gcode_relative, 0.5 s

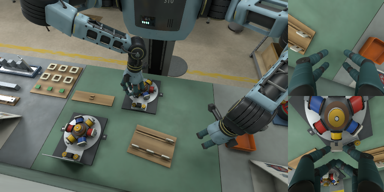R 351 -73 91, 22 -10 -97, 49 87 2, 25, tips 18 -19 130, 19 23 131, -19 5 126, -19 -5 126. L 521 268 116, 0 0 -100, -44 90 0, 36, tips 18 26 131, 19 -26 131, -19 -26 131, -19 26 131. Base. Camera 704 50 647, -52 -9 -85, -18 98 0

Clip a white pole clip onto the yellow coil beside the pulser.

T1 G91 G1 X-3.5 Y1.3 Z-11.9 A0.8 B0.0 C-0.9 S10.5
T1 M100 (thumb) 0.8 -0.7 1.3
T2 G91 G1 X0.0 Y0.0 Z0.0 A0.0 B0.0 C0.0 S36.2
